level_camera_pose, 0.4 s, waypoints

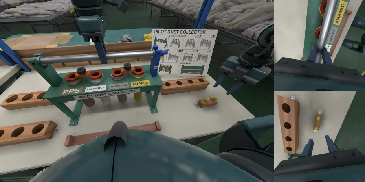R 376 288 275, -1 100 0, 58 0 -81, 42. L -117 163 304, 0 100 0, 16 0 -99, 20. Base. Head -10 48. Camera 452, 0 75 67, 100 0 0
R594572319499600500558500419042 L471541326500600500516500401020 B500500500 E500500

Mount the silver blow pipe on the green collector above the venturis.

L471543326501600500516500401011
